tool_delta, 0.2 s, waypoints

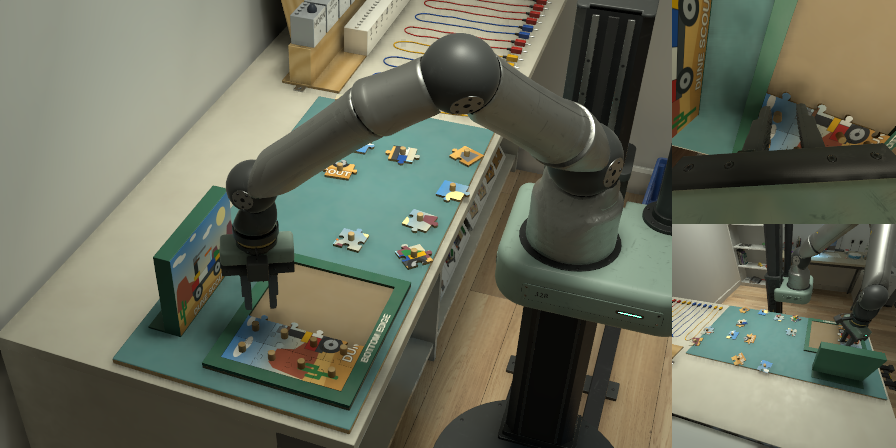R -128 1047 1143, 0 100 0, 100 0 8, 28. Camera 1115, -1 62 79, 100 1 0

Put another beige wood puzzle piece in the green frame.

R546521497500500505500
